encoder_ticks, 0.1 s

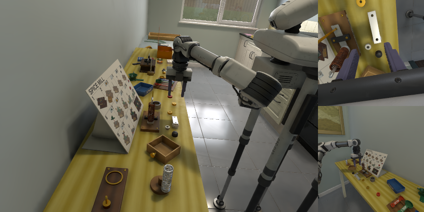R joints -73 114 67 119 58 97 -145, 603 35 1023, 0 1 -100, -100 -4 0, 50. Torso joints 547. Camera 664 874 1402, 1 -88 -48, -99 -6 8
1220,3341,2807,3405,2712,3156,394,50,547

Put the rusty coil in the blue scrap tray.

1252,3345,2825,3305,2725,3188,455,50,548
